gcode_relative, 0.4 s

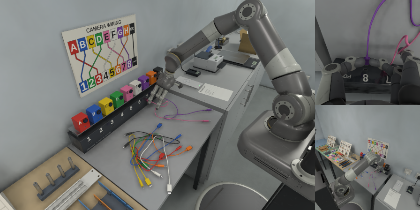R 707 59 894, 23 12 -97, -34 94 3, 9, tips 0 -18 159, 30 94 176, 0 14 161, -30 94 176. Base. Camera 1 725 1558, 59 -54 -60, -67 -75 1

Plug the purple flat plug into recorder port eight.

G91 G1 X13.5 Y3.2 Z2.5 A-0.6 B0.5 C-0.2 S0.0
